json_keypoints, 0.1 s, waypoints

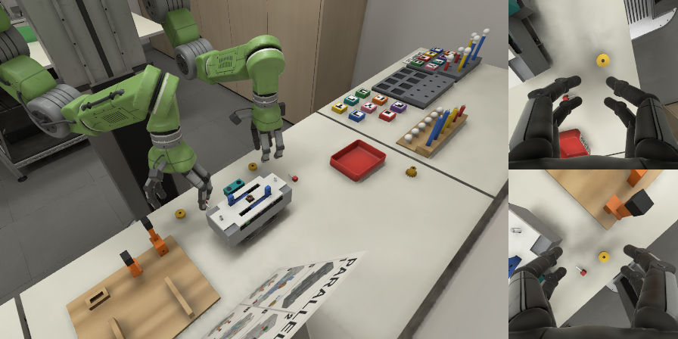R 409 -67 84, 12 -13 -98, -72 -69 0, 90, tips 18 -53 147, 18 53 147, -18 53 147, -18 -53 146. L 412 198 75, 0 -1 -100, -92 40 0, 36, tips 18 26 147, 18 -26 147, -18 -25 147, -18 26 147. Base. Camera 857 -203 582, -56 45 -69, 66 75 -6
{"right": {"points": [394.0, -51.9, 202.6, 448.2, -29.0, 84.5, 369.0, -105.0, 84.4], "thumb": [18.4, -52.9, 146.8], "index": [18.4, 52.8, 146.9], "middle": [-18.4, 52.8, 146.8], "ring": [-18.4, -53.0, 146.4]}, "left": {"points": [412.1, 198.7, 195.1, 386.6, 209.1, 75.0, 437.8, 186.8, 75.2], "thumb": [18.5, 25.9, 146.7], "index": [18.4, -25.9, 146.9], "middle": [-18.4, -25.5, 146.6], "ring": [-18.4, 26.1, 146.8]}, "base": [0.0, 0.0, 0.000]}

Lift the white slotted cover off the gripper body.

{"right": {"points": [396.0, -42.4, 212.6, 456.8, -33.8, 95.6, 365.7, -96.1, 95.8], "thumb": [18.4, -53.4, 146.0], "index": [18.4, 53.1, 146.0], "middle": [-18.4, 53.4, 146.1], "ring": [-18.4, -53.1, 146.1]}, "left": {"points": [425.3, 202.1, 201.5, 402.6, 216.9, 81.3, 448.9, 186.2, 81.6], "thumb": [18.5, 25.3, 146.7], "index": [18.4, -26.0, 146.8], "middle": [-18.4, -25.3, 146.3], "ring": [-18.4, 25.3, 146.0]}, "base": [0.6, -0.1, -0.001]}
